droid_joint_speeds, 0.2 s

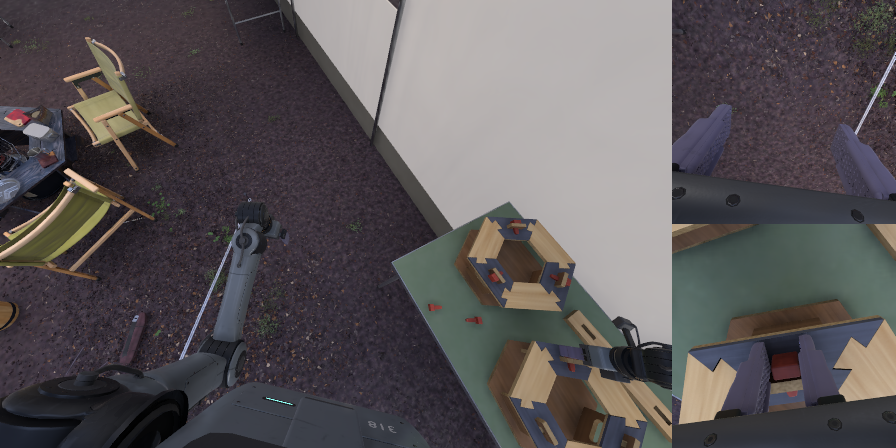R joints 12 97 -61 86 -42 10 -97, 233 -681 920, 0 0 -100, 4 -100 0, 30. L joints -3 1 4 104 6 -100 -10, 410 284 876, 0 0 -100, 0 100 0, 94. Torso joints 549. Base. Camera 214 11 1656, 35 7 -93, 19 -98 0

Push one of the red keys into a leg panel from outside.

[0.00, 0.00, 0.00, 0.00, 0.00, 0.00, 0.00, 0.53, 0.00, 0.00, 0.00, 0.00, 0.00, 0.00, 0.00, 0.00, 0.000, 0.000, 0.000, 0.00]
